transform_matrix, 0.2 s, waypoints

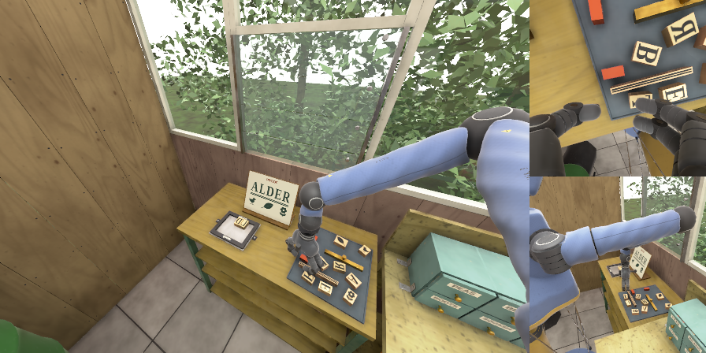R 563 -100 932, 0 0 -100, -69 -73 0, 49, tips 0 -37 159, 15 35 161, -15 35 161. Camera 145 5 1664, 81 10 -58, 12 -99 0
matrix: 0.725 -0.688 -0.001 0.563 -0.688 -0.725 -0.001 -0.100 0.000 0.001 -1.000 0.932; gripper: 0.049; thumb: 0.000 -0.037 0.159; index: 0.015 0.035 0.161; middle: -0.015 0.035 0.161

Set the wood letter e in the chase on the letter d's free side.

matrix: 0.848 -0.530 -0.008 0.527 -0.530 -0.848 -0.010 -0.150 -0.001 0.013 -1.000 0.930; thumb: 0.000 -0.036 0.160
